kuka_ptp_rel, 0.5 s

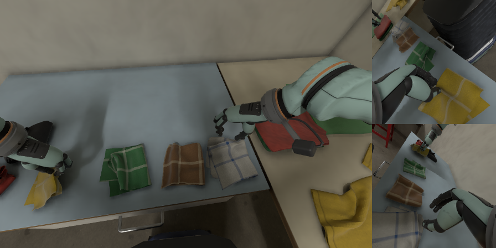R joints 72 83 -43 139 107 -67 33, 415 -140 244, 1 1 -100, 48 88 2, 29, tips 12 19 104, 18 61 105, 3 60 106. L joints 117 103 -105 137 125 -74 -15, 370 293 197, -3 41 -91, -6 91 41, 0, tips 14 -38 102, 18 -49 105, 4 -47 104. Torso joints 128. Base. Head -5 38. Camera 226 -7 567, 57 -7 -82, -8 -100 3

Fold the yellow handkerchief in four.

R: GRIP(29.0)
L: PTP_REL {A1 -2.09, A2 -8.25, A3 -0.70, A4 1.11, A5 -8.12, A6 2.23, A7 9.83}
